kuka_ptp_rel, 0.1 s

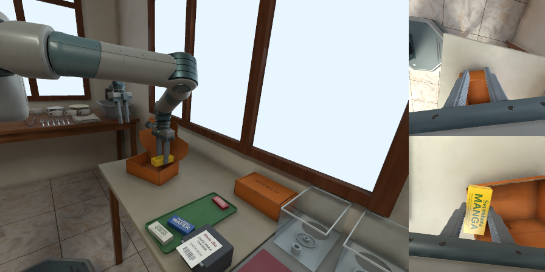R joints 89 28 -118 98 85 -62 72, 591 -145 128, 0 0 -100, 1 100 0, 47. L joints 100 45 -115 114 91 -63 -7, 558 201 256, 3 -14 -99, 96 27 -1, 35. Torso joints 822. Base. Camera 72 -896 556, 70 64 -31, 69 -72 7

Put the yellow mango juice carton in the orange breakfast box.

R: PTP_REL {A1 -0.55, A2 -2.57, A3 0.65, A4 -1.79, A5 0.44, A6 -0.59, A7 -2.46}
R: GRIP(44.4)
